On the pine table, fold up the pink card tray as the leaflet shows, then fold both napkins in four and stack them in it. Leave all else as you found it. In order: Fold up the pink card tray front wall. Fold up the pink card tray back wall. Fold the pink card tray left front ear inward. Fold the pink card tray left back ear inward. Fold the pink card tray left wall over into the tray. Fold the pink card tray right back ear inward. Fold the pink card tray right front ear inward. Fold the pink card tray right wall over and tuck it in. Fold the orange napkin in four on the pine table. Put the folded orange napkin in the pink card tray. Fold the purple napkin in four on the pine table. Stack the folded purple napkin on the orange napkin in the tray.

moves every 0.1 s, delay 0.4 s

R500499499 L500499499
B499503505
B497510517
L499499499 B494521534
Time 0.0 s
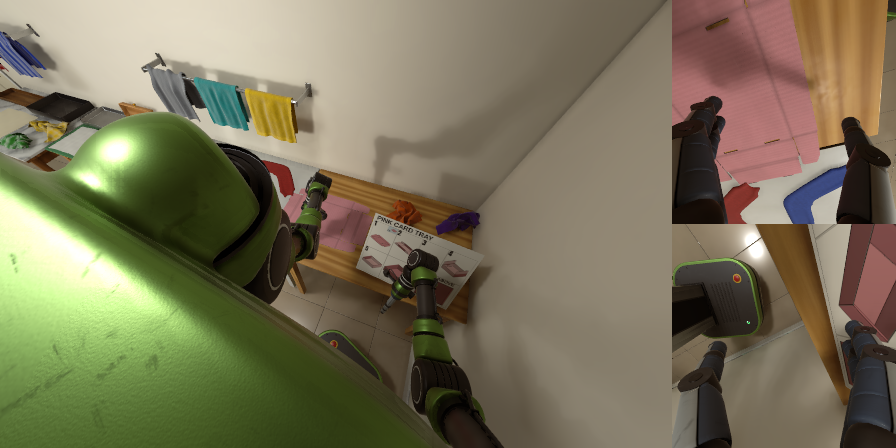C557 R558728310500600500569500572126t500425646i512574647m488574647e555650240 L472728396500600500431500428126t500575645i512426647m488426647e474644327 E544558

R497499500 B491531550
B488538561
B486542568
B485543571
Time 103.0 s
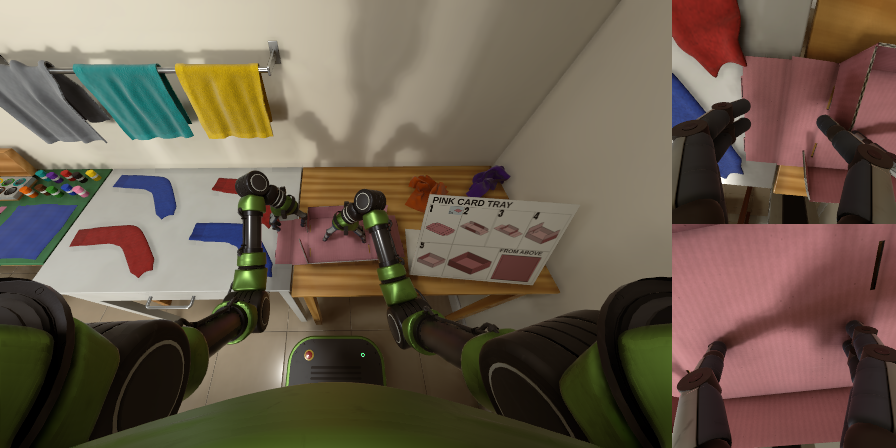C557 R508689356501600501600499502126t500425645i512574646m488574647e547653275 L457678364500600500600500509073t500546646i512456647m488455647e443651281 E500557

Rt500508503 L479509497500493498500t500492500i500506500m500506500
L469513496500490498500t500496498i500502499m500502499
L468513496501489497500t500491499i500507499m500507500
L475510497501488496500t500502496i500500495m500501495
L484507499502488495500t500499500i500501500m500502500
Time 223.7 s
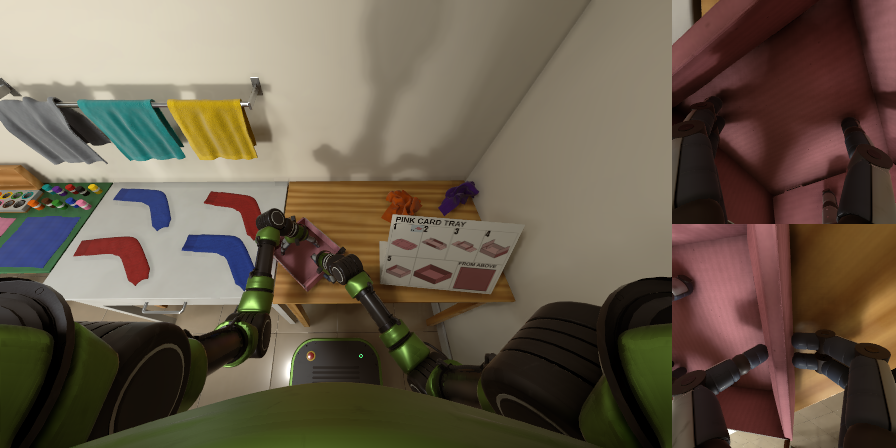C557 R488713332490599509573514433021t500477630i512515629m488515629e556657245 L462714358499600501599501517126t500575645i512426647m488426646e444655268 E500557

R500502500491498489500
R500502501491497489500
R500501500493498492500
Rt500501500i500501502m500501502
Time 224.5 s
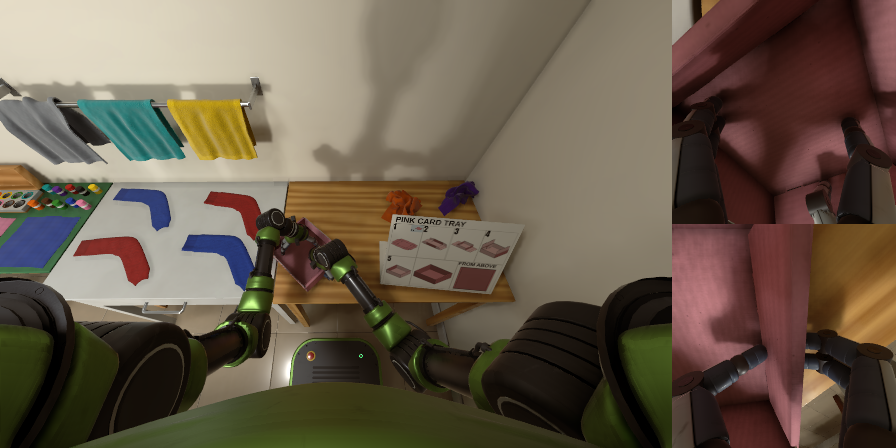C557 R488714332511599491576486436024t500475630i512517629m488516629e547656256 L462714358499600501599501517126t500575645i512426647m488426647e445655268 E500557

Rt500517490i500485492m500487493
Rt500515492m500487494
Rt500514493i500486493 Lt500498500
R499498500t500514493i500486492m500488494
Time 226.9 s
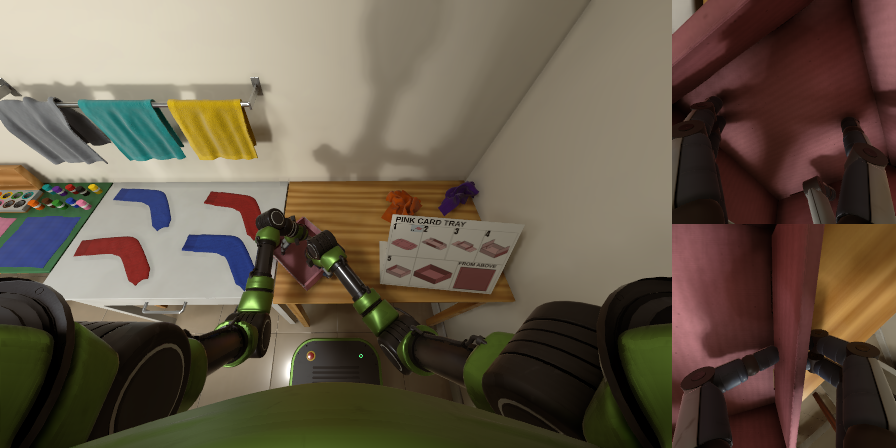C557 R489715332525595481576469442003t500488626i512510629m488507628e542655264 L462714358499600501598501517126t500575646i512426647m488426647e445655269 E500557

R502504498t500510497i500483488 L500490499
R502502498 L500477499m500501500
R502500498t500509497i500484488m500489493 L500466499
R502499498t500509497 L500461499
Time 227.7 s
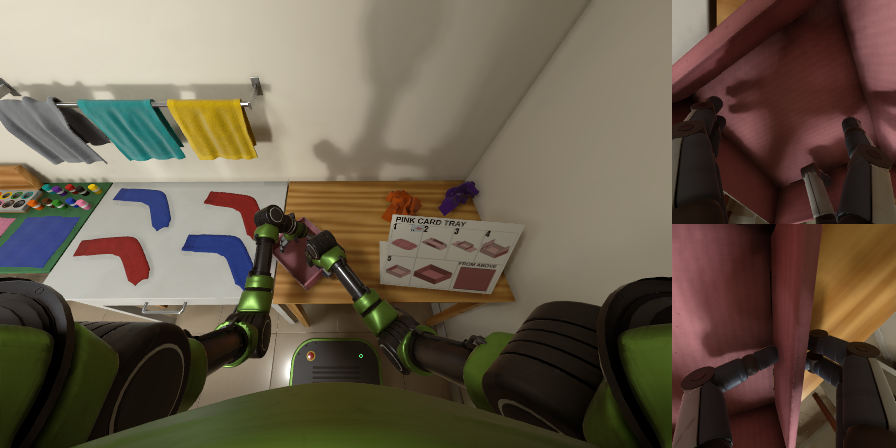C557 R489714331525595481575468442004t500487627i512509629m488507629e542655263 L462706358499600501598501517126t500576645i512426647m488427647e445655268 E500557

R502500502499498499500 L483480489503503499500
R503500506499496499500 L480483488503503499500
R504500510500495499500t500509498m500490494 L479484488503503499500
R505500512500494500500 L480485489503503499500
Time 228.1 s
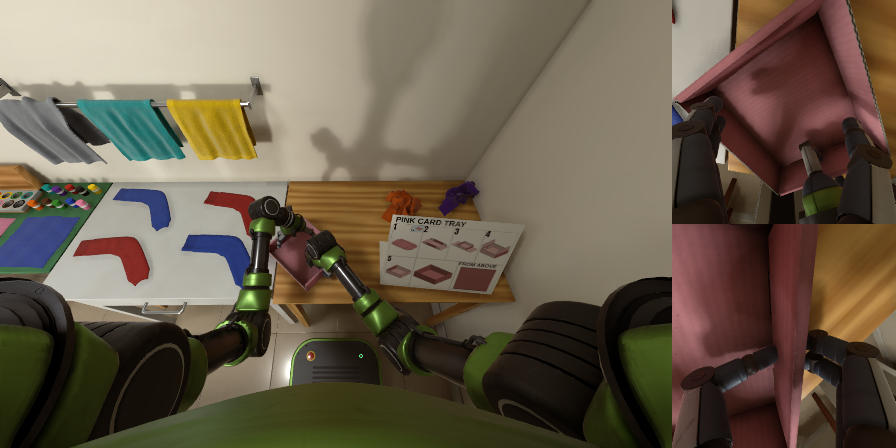C557 R489714331526595481575468443004t500487627i512509629m488507629e541655263 L460695357499600502599501517126t500576645i512426647m488427647e444655268 E500557

R507500516500492500500 L486487488504503500500
R509500520500490500500 L492491487505503500500
R510500524500489499500 L497494486506503501500
R510500526500488499500 L499495486507503501500
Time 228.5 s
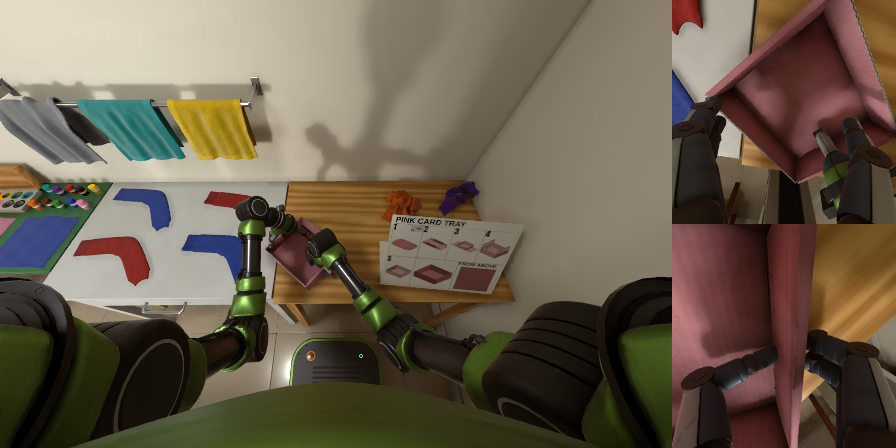C557 R490714334527595482578468446004t500487628i512509629m488507629e541654265 L454690354501600505599499513126t500576645i512426647m488427647e443655265 E500557

R511500531500486499500 L500496486507503501500
R511500535500484499500 L500496487507503501500
R512500538500483500500t500508497i500485487m500489492 L500496487507503501500
R512500539500483500500 L500496486507503501500
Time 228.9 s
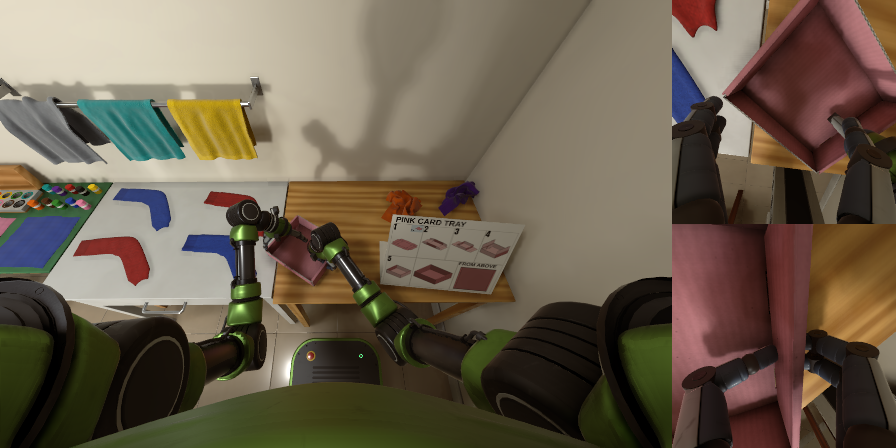C557 R493714341528595485583468455004t500487628i512509629m488508629e540653269 L452687350501599511599498510126t500576645i512426647m488427647e443656259 E500557

R511500540500483500500 L499496486507504501500
R510500541500483500500 L500496486507503500500
R510500541501483499500 L505498490507503500500
R509500540501483499500 L511501495507502500500
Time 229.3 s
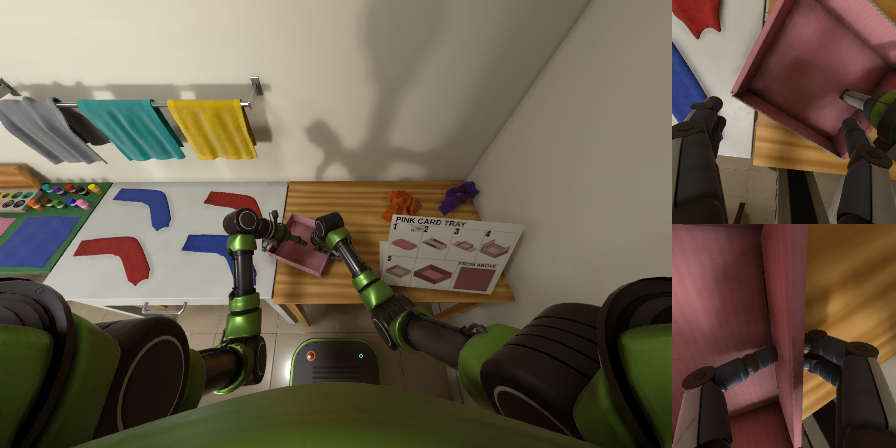C557 R497714352531595490590468471004t500487628i512509629m488508629e537650277 L452686346500598519600498506126t500576645i512426647m488427647e444657252 E500557

R508500537501484499500 L516503498507502500500
R507500533500486500500 L517504500507501500500
R506500530500487500500 L517505500507501500500
R505499528500489500500 L518505500507501500500
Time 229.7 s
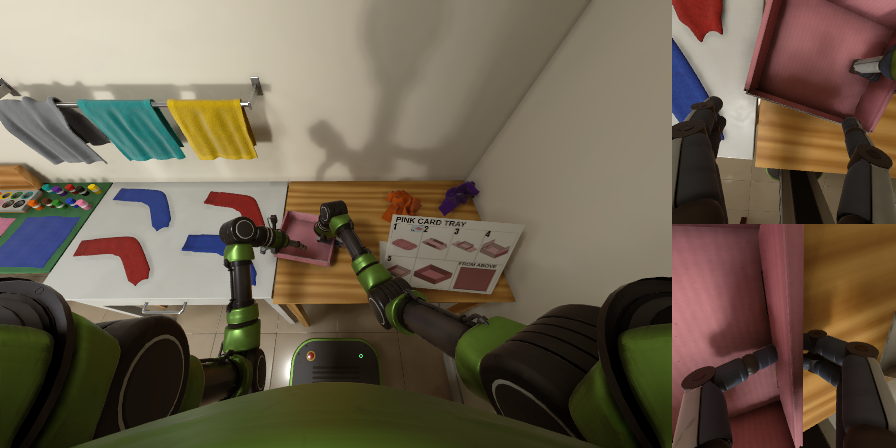C557 R500714366532595496594467488004t500487628i512508629m488508629e535645288 L453685343501596527600498503126t500576645i512426647m488427647e445657246 E500557

R504499523501490500500 L518505500507502500500
R503499519501492500500 L518505500507502500500
R502500515501493499500 L518504500507501500500
R502499513500495499500t500508498 L517504499507501500500
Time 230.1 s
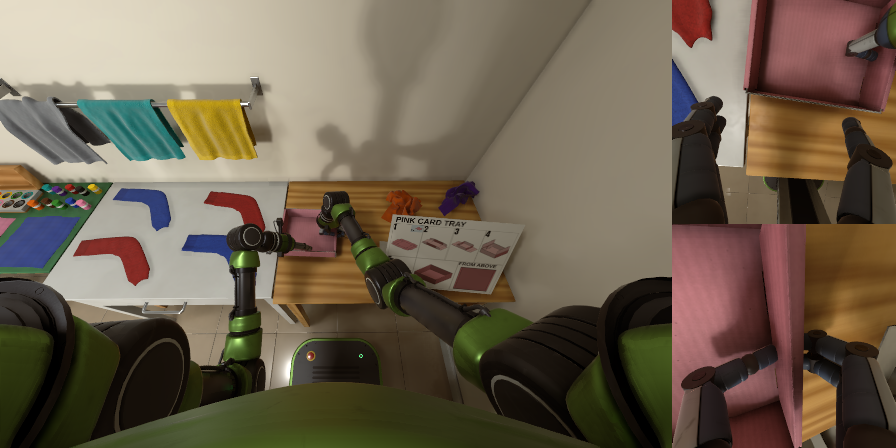C557 R501714375532595500595468501004t500487628i512508629m488508629e534640296 L457687343501594533600498502126t500576645i512426647m488427647e445657242 E500557

R501499508500496499500 L512502499
L507501499
hold
hold
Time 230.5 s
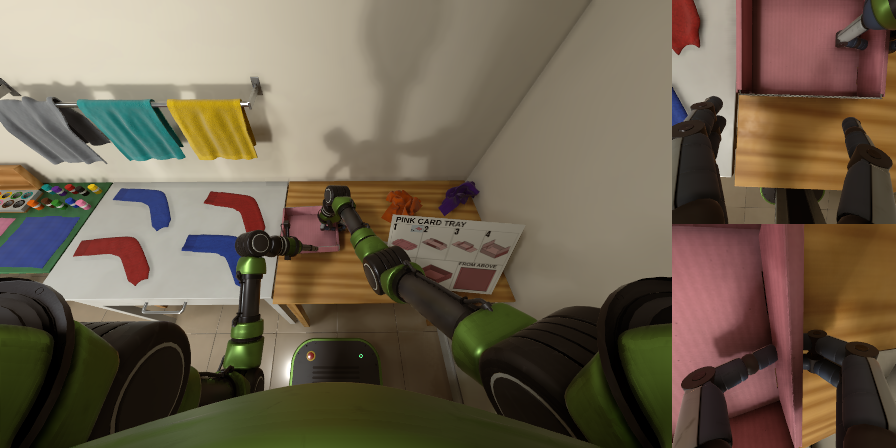C557 R502714382532595503594468510004t500487628i512508629m488508629e532634304 L463688344501591540600498500126t500576645i512426647m488427647e444657237 E500557

hold
R501500499
hold
L501500500
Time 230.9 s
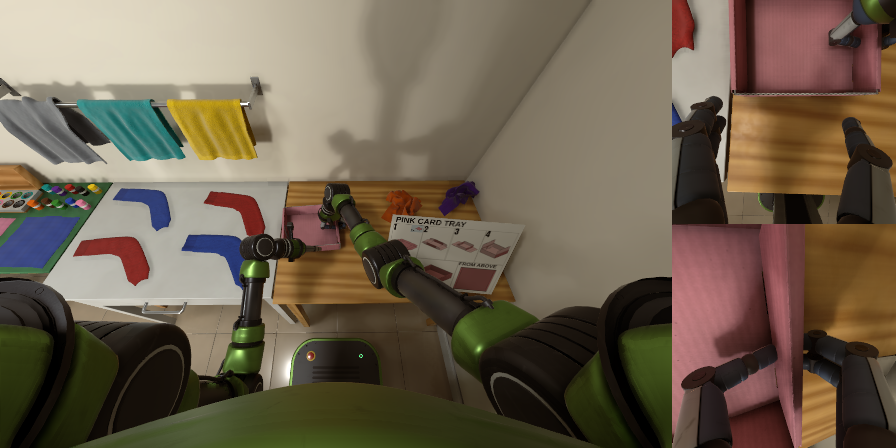C557 R502714383532595504594468512004t500487628i512508629m488508629e531632306 L465689344502590543600498500126t500576645i512426647m488427647e444657236 E500557

hold
L502500500
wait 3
Rt500506499i500488492m500491494
R501499499t500502500i500496497m500497498
Rt500499500i500501500m500501500
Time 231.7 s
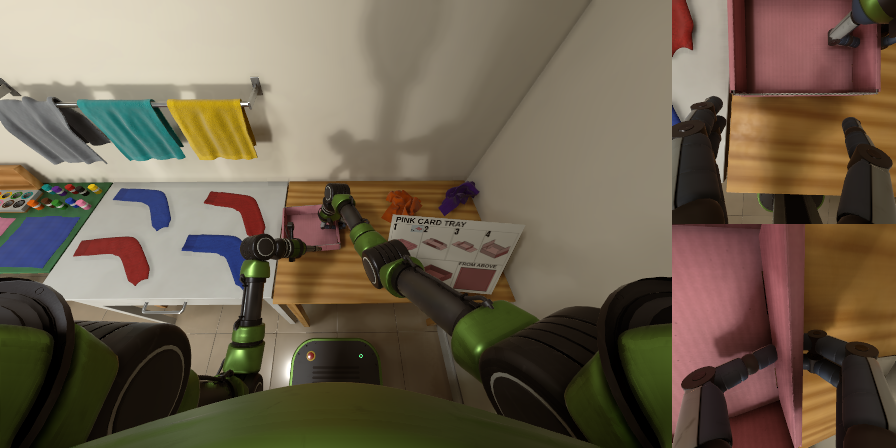C557 R502714383532595504594468512004t500487628i512508629m488508629e531632306 L465689344502590543600498500126t500576645i512426647m488427647e444657236 E500557

R501499499t500498500i500502500m500502500
Rt500497500i500502499m500502499
Rm500501499
Rt500496500i500503499m500503499
R500498499t500494501i500508501m500508501
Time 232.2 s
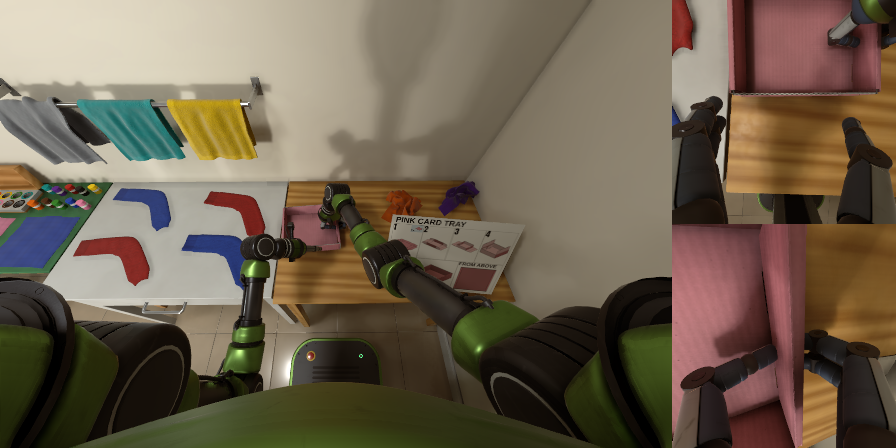C557 R502714383532595504594467512007t500485628i512510630m488510630e531632305 L465689344502590543600498500126t500576645i512426647m488427647e444657236 E500557

Ri500507501
Rt500499501
Rt500497501i500506501m500506501
hold
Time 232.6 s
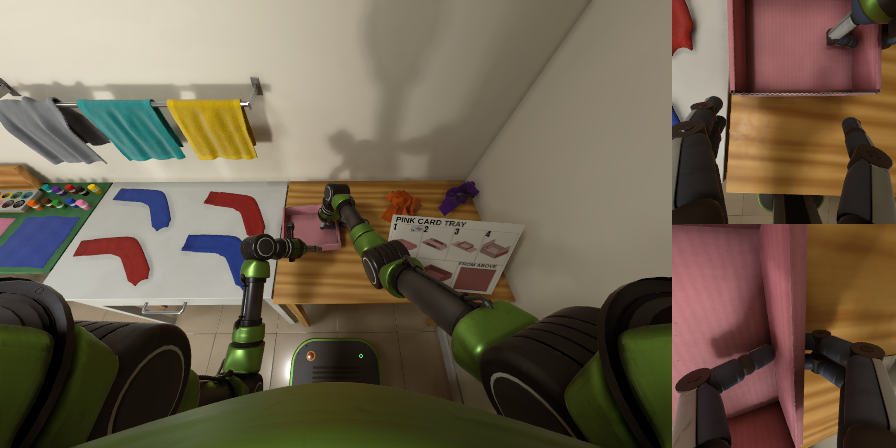C557 R502714383533594504594467512015t500481628i512514629m488513629e531632305 L465689344502590543600498500126t500576645i512426647m488427647e444657236 E500557

R501498499m500504500
Rt500499500
R501497499t500497500i500503500m500504500
R501492499
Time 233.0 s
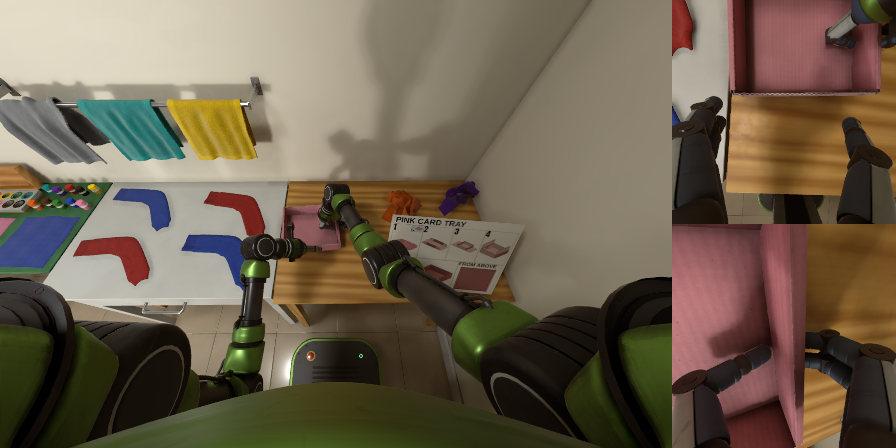C557 R502714383533594504594467512026t500477630i512521630m488520630e531632305 L465689344502590543600498500126t500576645i512426647m488427647e444657236 E500557

R501486499t500496500i500504500m500504500
R502481499t500496500i500504500m500504500
R502478499500501501500i500504500m500504500
R503474498500502504500t500497500i500503500
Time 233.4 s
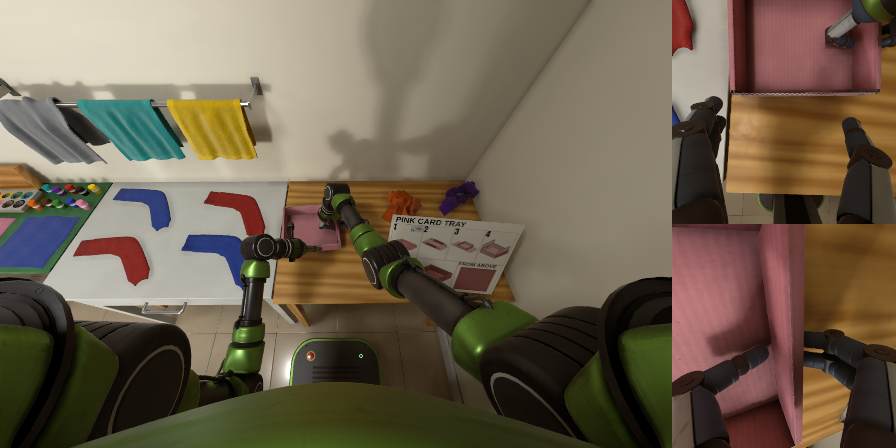C557 R502713383533594504594467512032t500475630i512524630m488524631e531632305 L465689344502590543600498500126t500576645i512426647m488427647e444657236 E500557

R503469496499504507500t500497500i500503500m500503500
R503466495499505509500
R504465492499506510500t500496501i500504501m500504501 L501501499
R506469482499505510500 L504508498500499501500
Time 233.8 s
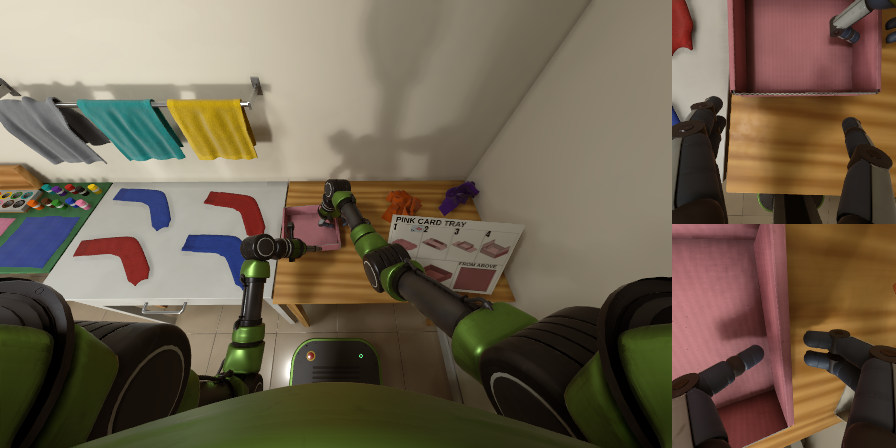C557 R503707383532595504594468511040t500471630i512528630m488528631e533634303 L465689344502590543600498500126t500576645i512426647m488427647e444657236 E500557

R509474469499503509500t500497502i500504502m500504502 L507516497500497501500
R511478459499502509500t500497504i500504504m500504504 L510523496500496501500
R512480454500501508500t500496505i500505505m500505505 L512526495500496501500
R512480453500501508500t500496505i500504505m500504505 L512526496500496501500
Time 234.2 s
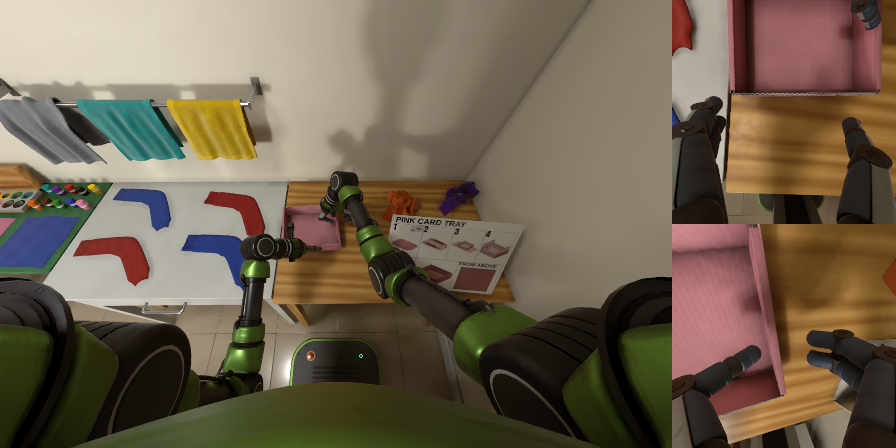C557 R503696381522598501597478506047t500467630i512531631m488532631e537639299 L466690344502591543600498500126t500576645i512426647m488427647e444657235 E500557

R512481453499501508500t500496505i500503505m500503505 L512526497500496501500
R512485457499501507500t500497504i500502504m500502504 L510525499
R513489460499501505500t500497505i500503505m500503505 L509524502
R514491458499502504500 L507523504
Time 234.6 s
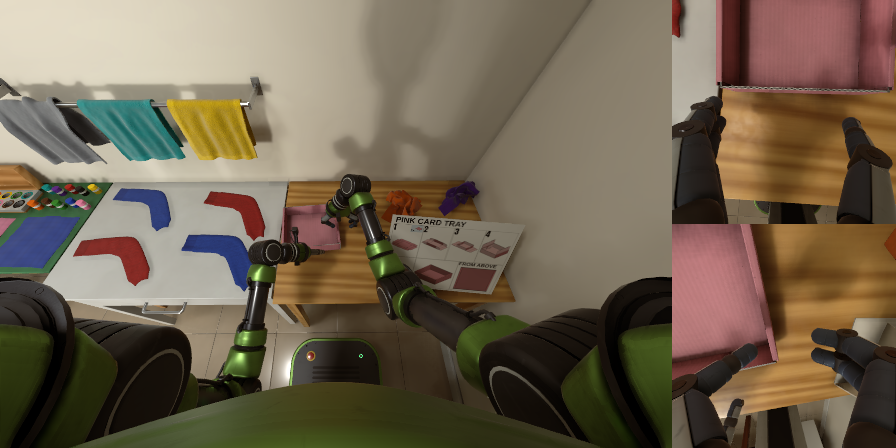C557 R506690368512599501599488504057t500463635i512537636m488537636e542647286 L469697343499591542600500504126t500576645i512426647m488427647e443656233 E500557

R517491453499502503500t500497505i500503505m500503505 L507521505
R519490449499502503500t500498503m500502503 L505514503
R520490447500502503500t500497504i500503504m500503504
R518491452500502503500t500498502 L501502500
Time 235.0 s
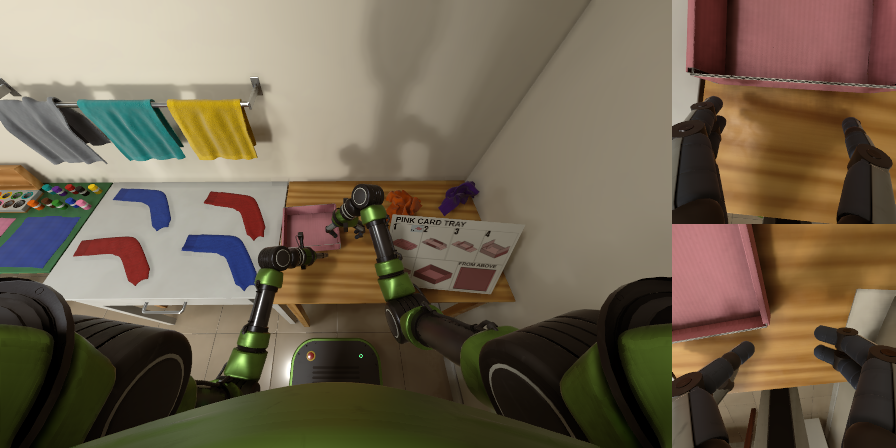C557 R510686355506600501600494503065t500459641i512541642m488541642e547652275 L471705344497591542600500507126t500576645i512426647m488427647e442656234 E500557

R514492459500501503500
R510495473
R505497486
hold
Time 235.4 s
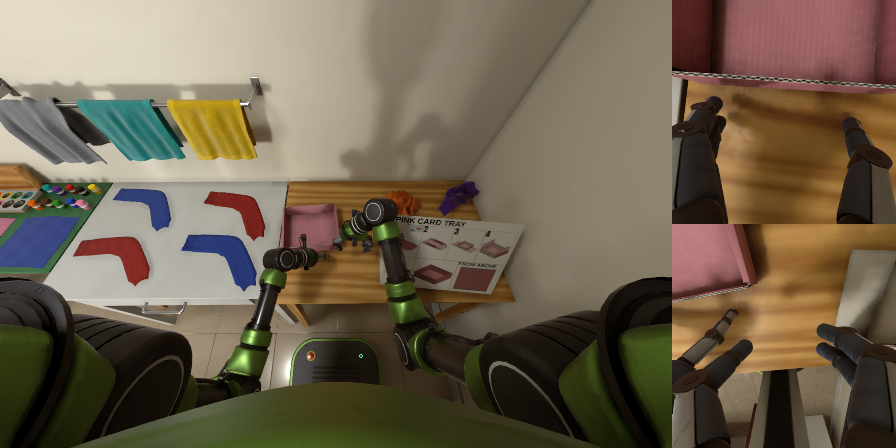C557 R516683339502600501600498501072t500455645i512544646m488545646e551656260 L473709345497591542600500506126t500576645i512426647m488427647e442656235 E500557

hold
hold
hold
hold
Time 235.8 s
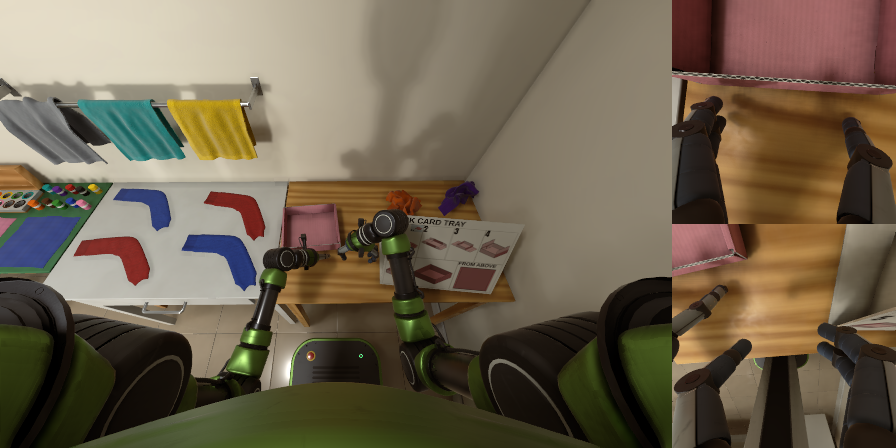C557 R518682333500600501600500500073t500455645i512545647m488545647e553657254 L473709345497591542600500506126t500576645i512426647m488427647e442657235 E500557

hold
R500501499
hold
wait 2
R501500499
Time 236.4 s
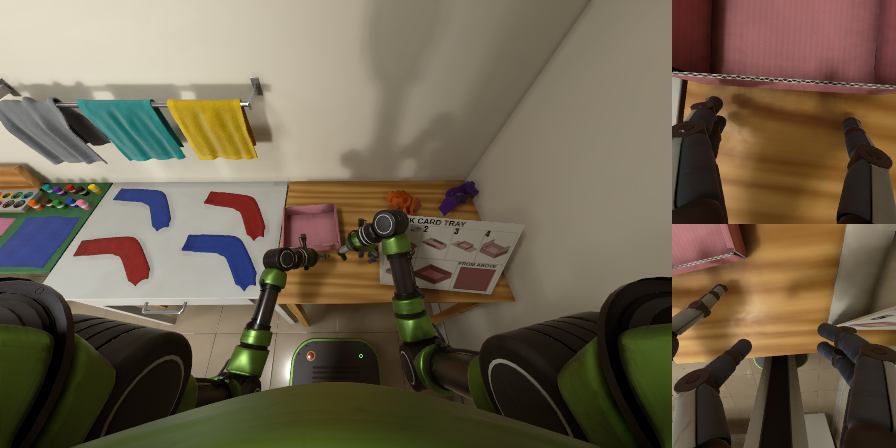C557 R518682332500600500600500500073t500455645i512545647m488545647e553657254 L473709345497591542600500506126t500576645i512426647m488427647e442657235 E500557

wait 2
R500500499 L500499509
L500499518
L500499523
L500500523
L500500523
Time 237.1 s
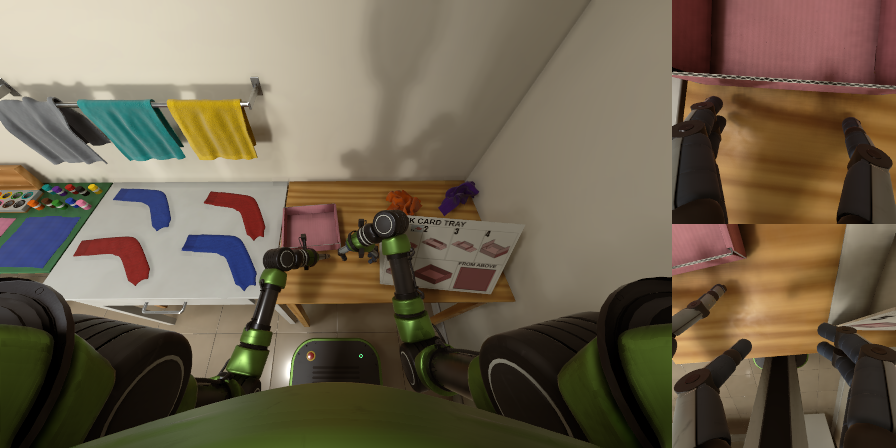C557 R519682332500600500600500500073t500455645i512545647m488545647e553657253 L473709345497591542600500506126t500576645i512426647m488427647e442657235 E500557

L500499525i500499500
R500499499 L500499529
L501499533
L501499538i500501500
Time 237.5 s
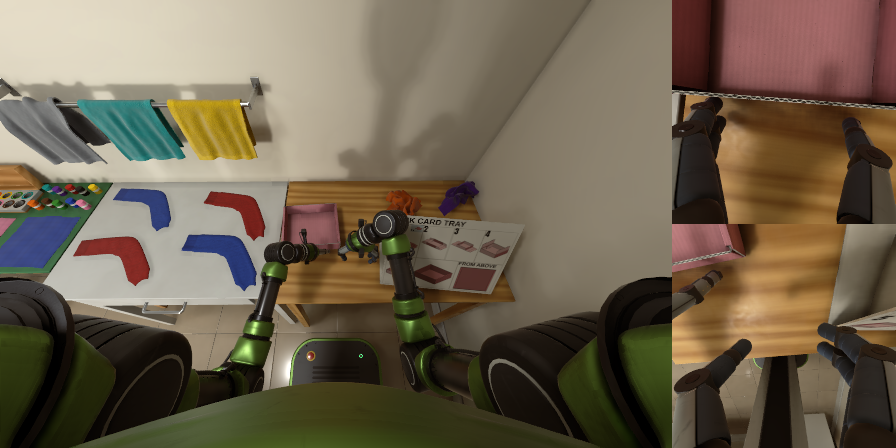C557 R518682332500600500600500500073t500455645i512545647m488545647e553657253 L473709352497591542600500507126t500576645i512426647m488427647e444657243 E500557

L501499540
L500499542t500499500
L500499543
L500498543
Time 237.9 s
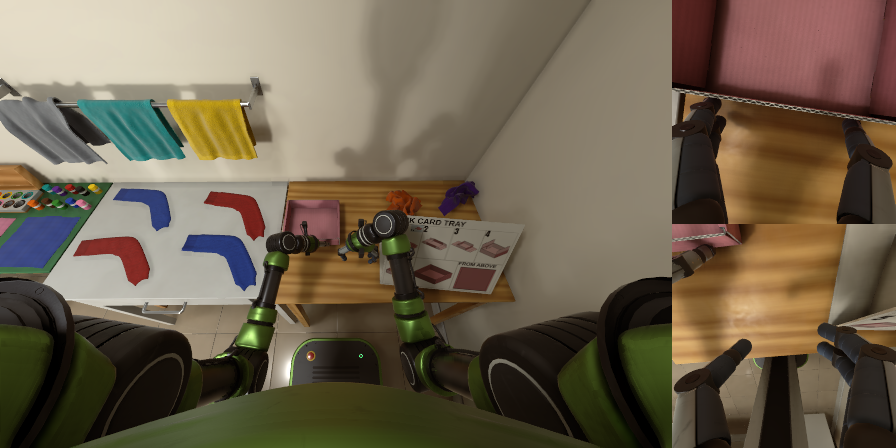C557 R518682332500600500600500500073t500455645i512545647m488545647e553657253 L473709360497591542600500506126t500576645i512425646m488427647e445657250 E500557

L501498542
L501498540
L500499538
L500499535
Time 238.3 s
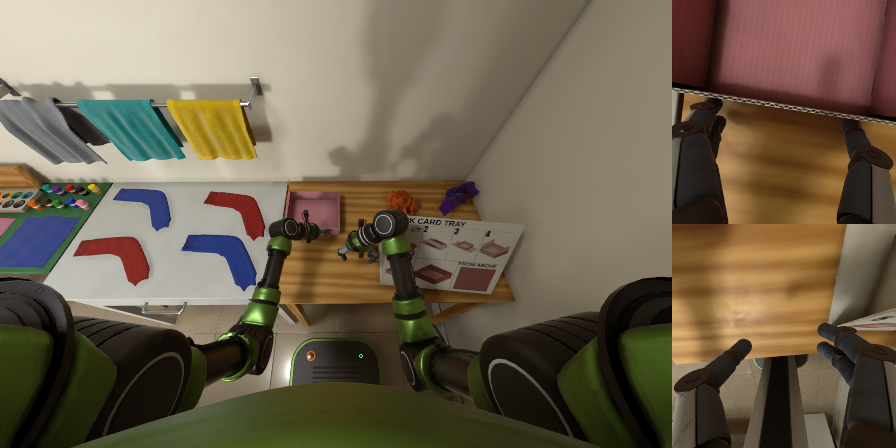C557 R518682332500600500600500500073t500455645i512545647m488545647e553657253 L473709375497591542600500506126t500575645i512426646m488427647e447655266 E500557

L500499532
L500499527
L500498520
L500495503
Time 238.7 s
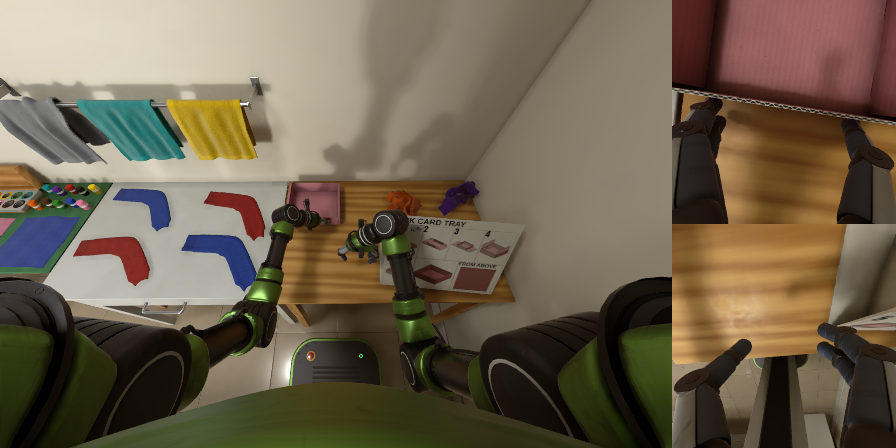C557 R518682332500600500600500500073t500455645i512545647m488545647e553657253 L473709388497591542600500506126t500575645i512426646m488427647e448651279 E500557

L501489486
L505477473
L510465469
L513456468
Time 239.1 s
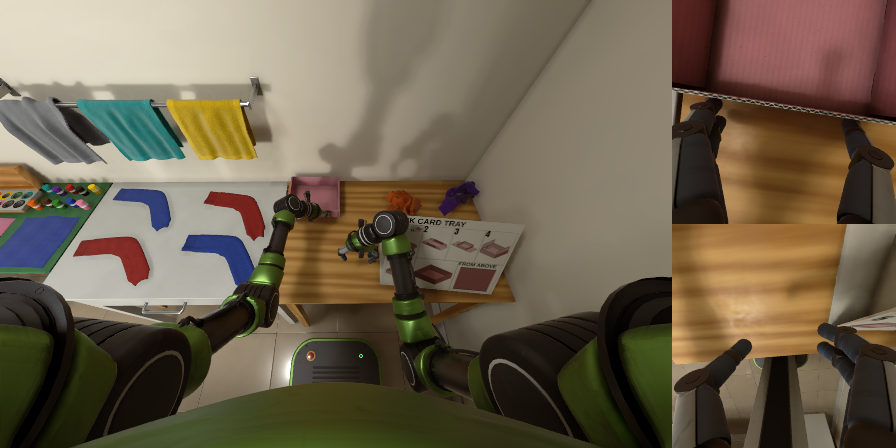C557 R518682332500600500600500500073t500455645i512545647m488545647e553657253 L473709396497591542600500506126t500575645i512426646m488427647e448648286 E500557

L515455470
L511466478
L506481487500499500500
L502492495
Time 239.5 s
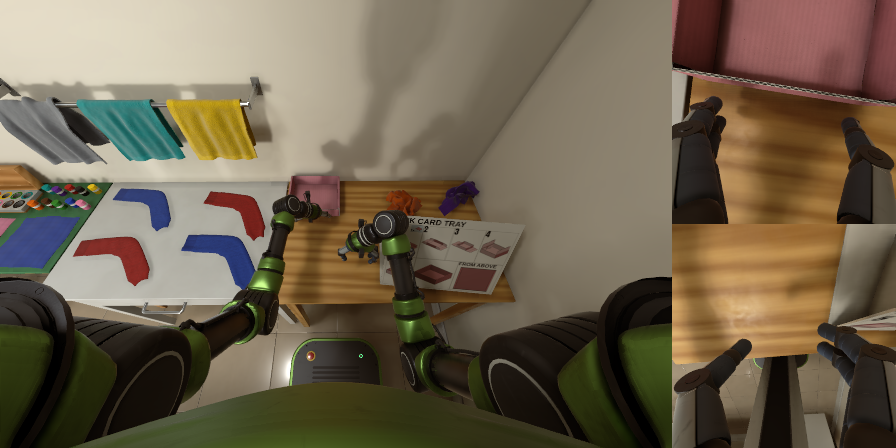C557 R518682332500600500600500500073t500455645i512545647m488545647e553657253 L475702389497591542600500506126t500575645i512426646m488427647e448652277 E500557

hold
hold
hold
R499501490500501500500t500496500i500504500m500504500 L506498497498500500500
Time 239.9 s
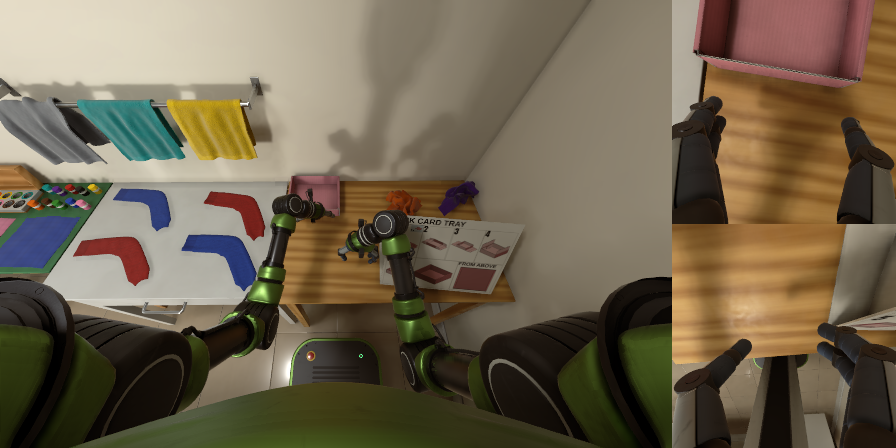C557 R518682332500600500600500500073t500455645i512545647m488545647e553657253 L478692383497590543600500507126t500575645i512426646m488427647e449653273 E500557

R498503481500502500500 L512497494496500500500
R496505469500503500500t500492500i500508500m500508500 L519496492493500499500
R495506460500504500500t500496500i500503500m500503500 L525496489490500499500
R495507452500505500500t500491500i500509500m500508500 L530495488488500499500
R494508447500505500500t500496500i500504500m500504500 L534494486487500499500
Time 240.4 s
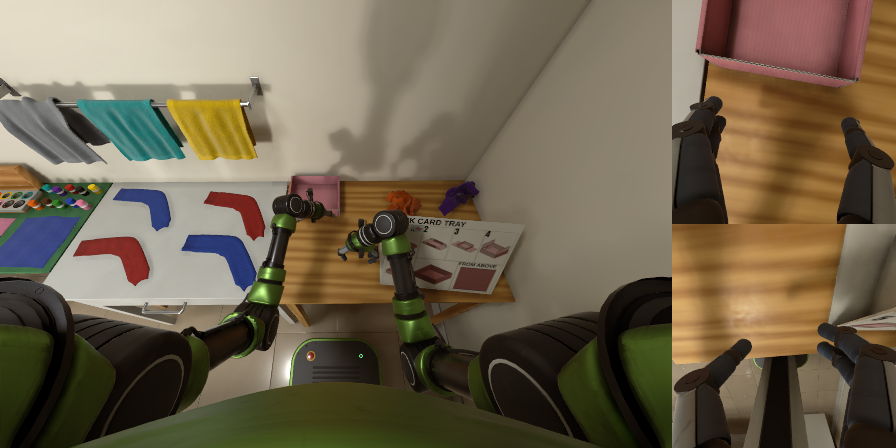C557 R518682331500600500600500500076t500453645i512546647m488546647e554657251 L479691382497591542600500507126t500575645i512426646m488427647e449653273 E500557

R494509443500505500500t500490500i500510500m500510500 L536494485486499499500
R493509440500506500500t500496500i500504500m500504500 L538493484486499499500
R493509440500506500500t500490500i500510500m500510500 L538494484486499499500
R493509441500506500500t500496500i500504500m500504500 L537493484486500499500
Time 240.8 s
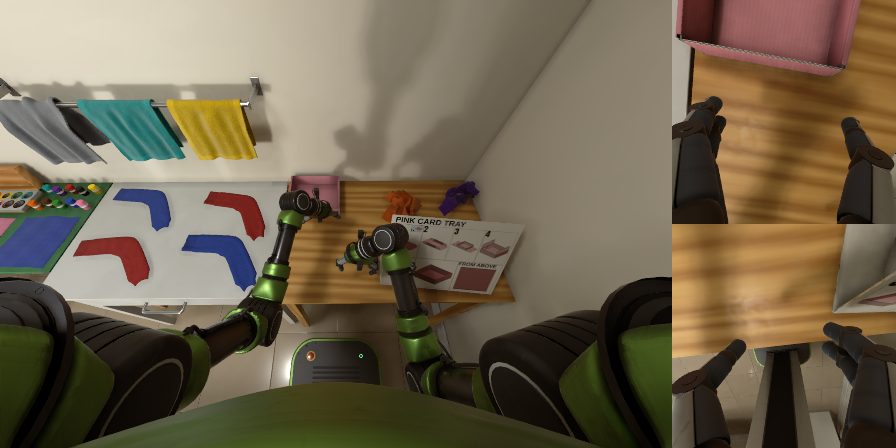C557 R517684319500600500600500495090t500446645i512553647m488553647e557657237 L487691379497595532600500507126t500575645i512426646m488427647e452651277 E500557

R494509445500505501500t500490500i500510500m500510500 L535494486487500499500
R495508450500505501500t500496500i500504499m500505499 L532495487488500498500
R496507457t500490500i500510500m500510500 L527496489489500499500
R496505465500503500500 L521496491491499499500
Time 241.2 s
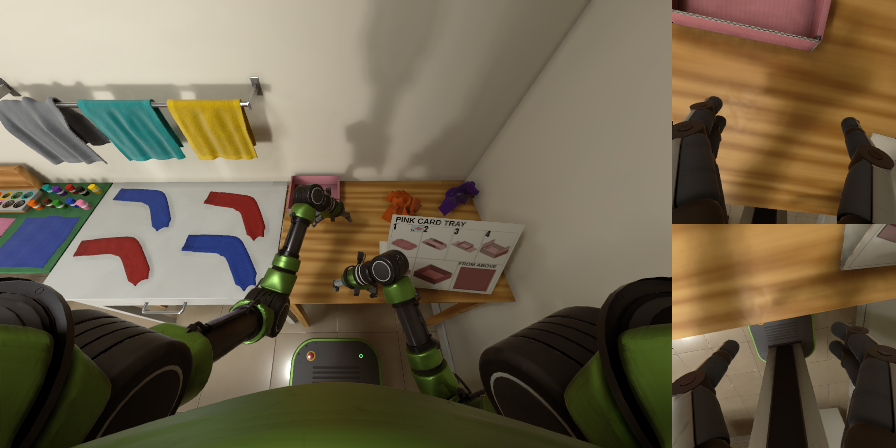C557 R514687301501600500599499489107t500437646i512562647m488561647e567653220 L498689374498599517600501508126t500575645i512426646m488427647e456649283 E500557

R497503477t500495500m500505500 L514497493
Ri500501500
hold
hold
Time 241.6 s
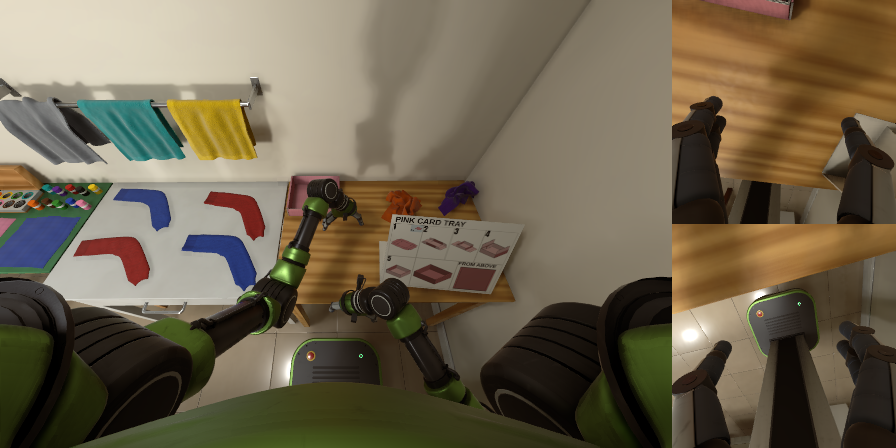C557 R513690285500600500599500484126t500428646i512571647m488571647e579647212 L508687370499600504600501508126t500575645i512426646m488427647e460646288 E500557

hold
hold
hold
L499499500
